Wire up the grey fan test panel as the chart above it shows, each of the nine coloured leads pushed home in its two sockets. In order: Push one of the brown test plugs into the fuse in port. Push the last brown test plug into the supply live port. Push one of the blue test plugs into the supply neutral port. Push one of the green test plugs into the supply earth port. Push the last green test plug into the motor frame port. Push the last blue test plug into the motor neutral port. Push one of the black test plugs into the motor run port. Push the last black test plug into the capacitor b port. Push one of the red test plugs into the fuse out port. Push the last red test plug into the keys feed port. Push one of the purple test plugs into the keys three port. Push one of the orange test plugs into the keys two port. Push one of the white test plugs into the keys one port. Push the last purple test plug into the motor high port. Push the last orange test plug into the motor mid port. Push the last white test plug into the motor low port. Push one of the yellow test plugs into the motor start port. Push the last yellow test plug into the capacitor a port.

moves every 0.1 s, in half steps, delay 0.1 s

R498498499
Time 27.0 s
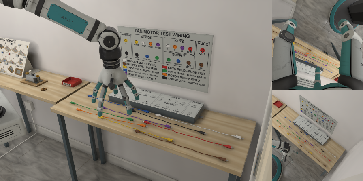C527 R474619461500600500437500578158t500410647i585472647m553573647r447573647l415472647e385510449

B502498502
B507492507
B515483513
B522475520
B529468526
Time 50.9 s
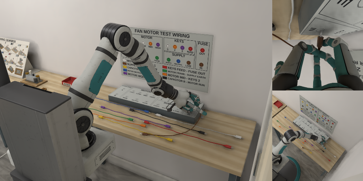C527 R575678542584554509543425551000t500495633i529491647m505504633r494505634l389464630e478564492

hold
hold
R501494496
R502490494
R502490494
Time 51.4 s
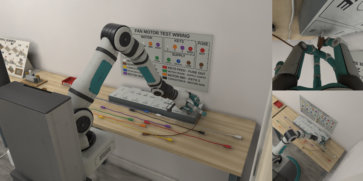C527 R575678542583554509543426551000t500495633i529491647m505504633r494505634l389464630e478564491

hold
hold
hold
R496498499
R492498497
R494500498
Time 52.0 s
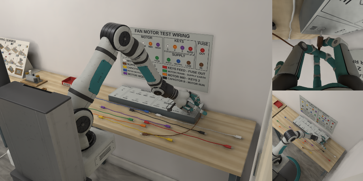C527 R574677542583554509543426551000t500495633i529491647m505504633r494505634l389464630e477563491

hold
R500502500
R499502497
R499502497
hold
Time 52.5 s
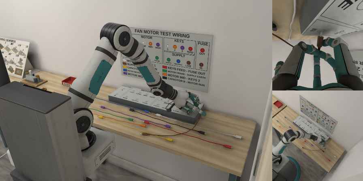C527 R574678542584554509543426551000t500495633i529491647m505504633r494505634l389464630e477563491

hold
hold
hold
hold
hold
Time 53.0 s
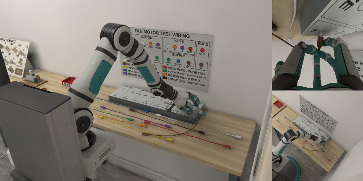C527 R574678542584554509543426551000t500495633i529491647m505504633r494505634l389464630e478563491

R492496502
R485494504
R481492506
R481494506
R483496508
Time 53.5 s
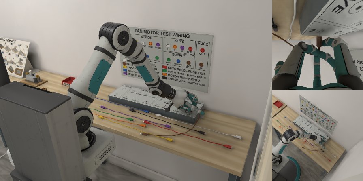C527 R571677543584554509542425551000t500495633i529491647m505504633r494505634l389464630e475562492

R484498506
R489504502502500501500
R497510498502500504500
R502514497501500506500
R503518495501500506500
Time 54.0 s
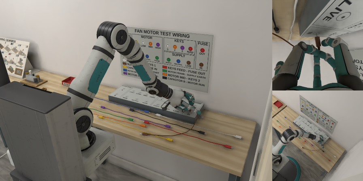C527 R568678544582556510544426551000t500495633i529491647m505504633r494505634l389464630e475562492

R501518496501500506500
R499516494501500506500
R501516496
R501518496501500503500
R499520497
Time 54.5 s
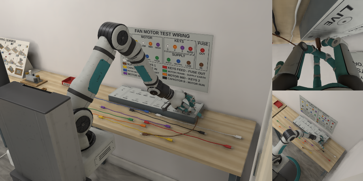C527 R569680544581558510546427550000t500497632i529491647m504505633r493505634l389464630e476563492

R499520497
hold
hold
R499508497t500502497i534489505m499499498r503500499l501500501
R499502497t500491501i575476490m503504500r501504499
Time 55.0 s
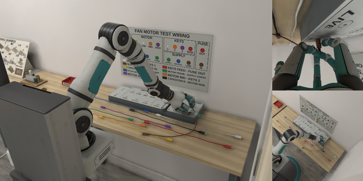C527 R568681544580558511547427550000t500497632i536488649m504506633r493506634l389464630e476563492

R499500497t500486500i569478487m505507499r499507498l500500501
R497500498t500484500i562475479m506509499r497508498
R491502499497500505500t500492500i558468467m504506500r497505499l498500499
R487500498494498508500t500499501i551470465m501502501r498502501l499500499
R482492498492498516500t500503501i543467462
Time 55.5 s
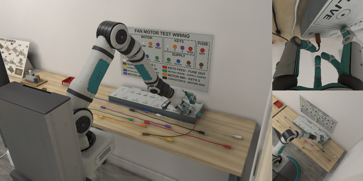C527 R568677543579560512549427547020t500481633i599484642m510514632r490514632l387464629e474560490

R481484496489498524500t500503500i531471463r500499500
R483476496489498527500i517480471r500499500
R488468497493498524500i502496496
R489466495494500523500i495504507
R491466496494500523500i494506509
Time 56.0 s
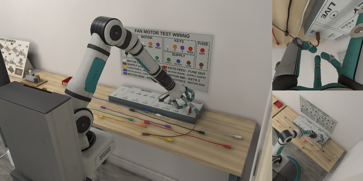C527 R563671543563577508563442551017t500484633i620458620m510513633r490513633l387464629e470555484

R491470496496498524500i493506509
R489478495496496524500
R485492490493494524500
R476502481491488528500
R466504475488480535500
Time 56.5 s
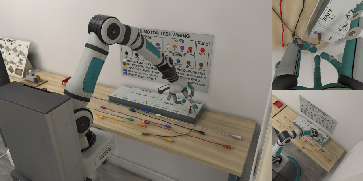C527 R557668540541591505572464560017t500484633i611464631m510513633r490513633l387464629e469553480

R457506468487474537500i502499498
R442508461486466531500
R429510452485458526500
R423512445488452521500
R422514444490450518500
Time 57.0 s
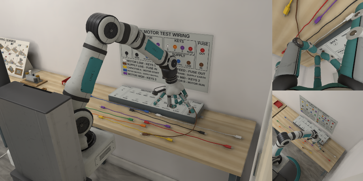C527 R542670529517598503554488583017t500484633i613463629m510513633r490513633l387464629e466550475

R420516443490450515500
R420518443492450516500i499500500
R423520445494452515500
R427530450495458514500
R439550458496470509500
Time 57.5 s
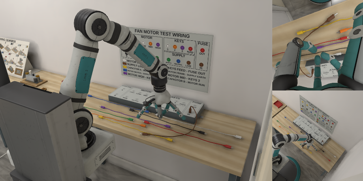C527 R520676515503600501513498599017t500484633i612463629m510513633r490513633l387463629e459545468

R454562468498482506500i501500500
R470558480499492504500i500500501
R486542488i500500501
R495520494
hold
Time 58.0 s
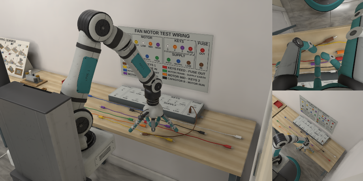C527 R513689510500600500505500600017t500484633i612463630m510513633r490513633l387463629e463547470

Ri501500499
hold
R498506499
R496526502
R492542504
R491542506
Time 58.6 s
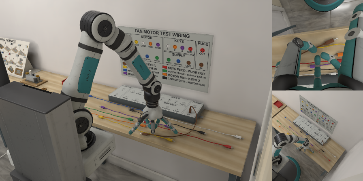C527 R512694511500600500505500600017t500484633i611464631m510513633r490513633l387463629e466549473

R492536504
R494526501
R497516498
hold
hold
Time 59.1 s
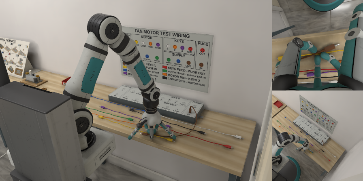C527 R511701511500600500505500600017t500484633i611464631m509513633r490513633l387463629e469552477

Rt500501500m500499500r501499500
Rt500504500m498496500r503497500
R501498498t500505500m497496500r503496500
Rt500505500m497496500r503496500
Rt500505500m497496500r503496500
Rt500505500m496496500r503496500
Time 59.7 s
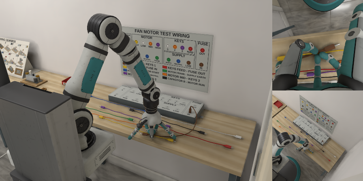C527 R511700511500600500505500600006t500490633i611464631m507509633r493509633l387463629e469552477

Rt500505500m496495500r504495500
Rt500505500m495494501r505495501
Rt500506499m498499498r505494500
Rt500507495i501500499m495494494r505494495l501500501
Rt500514487i498501501m490488488r509488489l504501504
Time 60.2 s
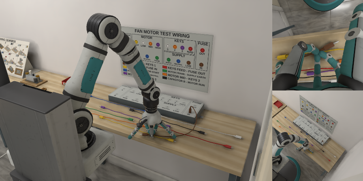C527 R511700512500600501505499600000t500493635i611464631m506507635r495506636l387463629e469551476

Rt500519481i496501504m487483484r513483483l506502505
Rt500519480i494502505m487484483r513483482l506502505
R498500496i495502504m487484483l506502505
R498492496i495502504l506502505
R501476496i495501503l506502504
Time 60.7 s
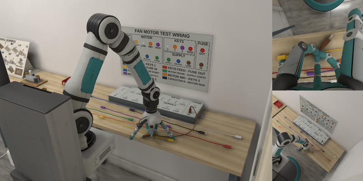C527 R511699511500600500505500600000t500494635i603467638m505505635r495505636l396466636e468551476

R504460498l506502504
R507446497i498501502l506502504
R511436498i495502503l507502504
R508450498l506502504
Ri497501502l505502502
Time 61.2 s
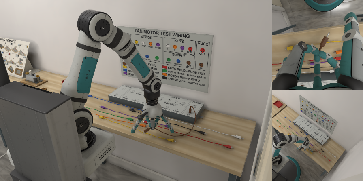C527 R513686511500600501505499600000t500494635i596469642m505505635r495505636l406469643e461546470

Ri497501501l503501502
R501500498l502501501
Rl503501501
Ri497501502l501500500
Ri496501502l502500500
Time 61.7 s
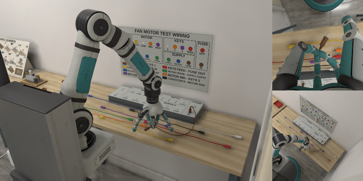C527 R513686511500600500505500600000t500494635i592470644m505505635r495505636l410471645e461546469

Ri496501501l489496493
Ri486504505l487496492
Ri484505506l486496491
Ri484505505l488496491
Ri484506504l490497491
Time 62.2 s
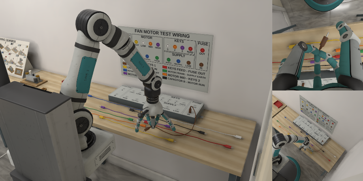C527 R513686511500600500505500600000t500494635i575475650m505505635r495505636l396466635e461546469

Ri483506503l493498494
Ri483506502
Ri484505501
Ri485505501
Ri487504500
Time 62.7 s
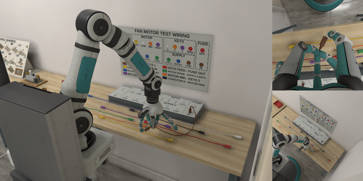C527 R513686511500600500505500600000t500494635i551484653m505505635r495505636l389464630e461546469

Ri487504500
Ri486504499
Ri485504498
hold
hold
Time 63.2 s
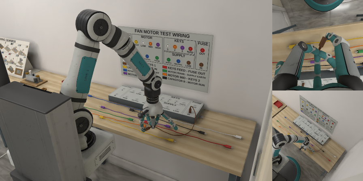C527 R513686511500600500505500600000t500494635i547484654m505505635r495505636l389464630e461546469

hold
R505486503501508498500
R512472511499518497500
R523456520501530491500i498501500
R534448528503540485500i497501500
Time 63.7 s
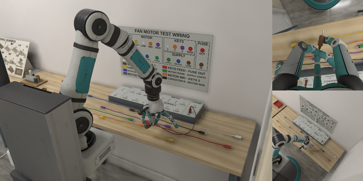C527 R517679515505600501522498598000t500494635i534488652m505505635r495505636l389464630e459545468

R541450535505542475500i496501499
R543462539508542467500i495501499
R543468539510540463500i494502499
R541474535512536465500i493502498
R538476533514534466500i492502498
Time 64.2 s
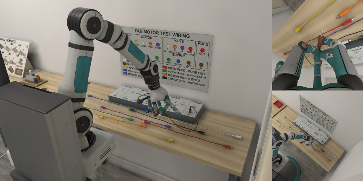C527 R528671524532595502550481584000t500494635i529491651m506505635r495505636l389464630e454544468

R536478532515532467500i492502497
R536478532517530468500i492502497
R537480535519528469500i492502497
R538480536520526467500i492502497
R542482538521526466500i492502497
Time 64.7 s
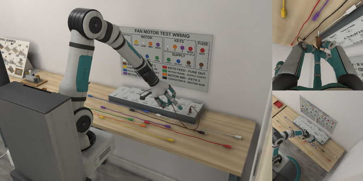C527 R539665534559581503561453564000t500494635i519494648m506505635r495505636l389464630e455546473

R549488553521522466500i492502497
R557498565519516465500i493502497
R558520561514510469500i492502496
R549540548509506477500i492502496
R532546527505502486500i491502495
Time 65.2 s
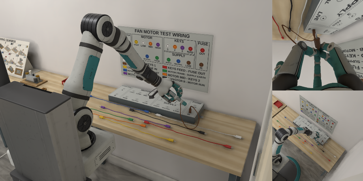C527 R554668550579561504552429547000t500496633i513496645m506504635r495505636l389464630e464555490

R518540510i491503495
R508522498i490503494
R502508497i489503494
hold
hold
